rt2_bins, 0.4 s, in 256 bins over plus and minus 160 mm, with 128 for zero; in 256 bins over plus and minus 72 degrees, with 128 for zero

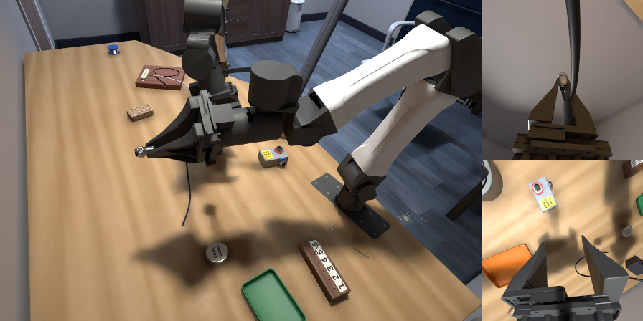R 215 41 139, -9 33 -94, 50 83 24, 66. L 456 122 232, 95 -32 1, 30 86 -42, 13. Camera 558 449 542, -47 -53 -70, -80 59 8

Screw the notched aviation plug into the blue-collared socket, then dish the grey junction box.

0 80 155 81 104 131 148 30 132 155 129 128 128 136 243
